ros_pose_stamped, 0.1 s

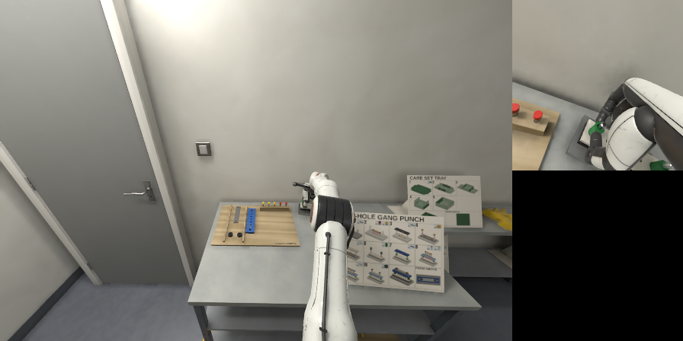R 791 -405 60, 5 7 -100, 87 -50 1, 6, tips 24 46 154, 25 84 157, 9 63 92, -14 60 82, -31 58 74. Base. Camera 30 130 756, 85 -24 -46, -27 -96 0
pose: {position: {x: 0.7908, y: -0.4051, z: 0.0597}, orientation: {x: -0.865, y: -0.500, z: -0.039, w: 0.018}}
gripper: {position: 0.0063}
thumb: {thumb_x: 0.0244, thumb_y: 0.0460, thumb_z: 0.1541}
index: {index_x: 0.0253, index_y: 0.0840, index_z: 0.1568}
middle: {middle_x: 0.0093, middle_y: 0.0632, middle_z: 0.0919}
ring: {ring_x: -0.0142, ring_y: 0.0603, ring_z: 0.0818}
little: {little_x: -0.0305, little_y: 0.0582, little_z: 0.0741}
base: {forward: 0.0000, left: 0.0000, turn_left: 0.000}

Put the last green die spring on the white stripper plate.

pose: {position: {x: 0.7908, y: -0.4047, z: 0.0598}, orientation: {x: -0.865, y: -0.500, z: -0.039, w: 0.018}}
gripper: {position: 0.0025}
thumb: {thumb_x: 0.0246, thumb_y: 0.0487, thumb_z: 0.1533}
index: {index_x: 0.0258, index_y: 0.0820, index_z: 0.1563}
middle: {middle_x: 0.0093, middle_y: 0.0627, middle_z: 0.0925}
ring: {ring_x: -0.0145, ring_y: 0.0599, ring_z: 0.0820}
little: {little_x: -0.0299, little_y: 0.0580, little_z: 0.0745}
base: {forward: 0.0001, left: -0.0001, turn_left: 0.000}
